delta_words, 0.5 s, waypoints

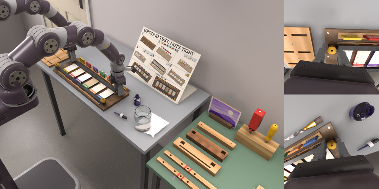R -109 956 1068, 0 100 1, 47 0 -88, 37. L -431 954 1381, 0 100 0, 60 0 -80, 37. Base. Camera 1828, 1 68 74, 100 -2 0

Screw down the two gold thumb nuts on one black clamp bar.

R left 1 near 1 tipaway 0 close 37 L right 0 cw 1 close 37
